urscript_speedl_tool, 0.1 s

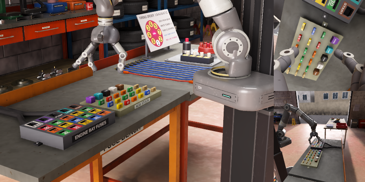R -134 403 1671, -3 100 1, -98 -3 20, 86, tips 0 -62 176, 30 121 161, 0 47 178, -30 121 161. Base. Camera 563, 0 29 96, 100 2 0

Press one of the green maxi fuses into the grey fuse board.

speedl(in_tool([-0.004, 0.048, 0.121, -0.03, 0.01, 0.80]), a=5)
rq_move(144)
set_thumb([0.000, 0.026, 0.000])
set_index([0.000, 0.000, 0.000])
set_middle([0.000, -0.033, 0.000])
set_ring([0.000, 0.000, 0.000])
set_base([0.000, 0.000, 0.00])
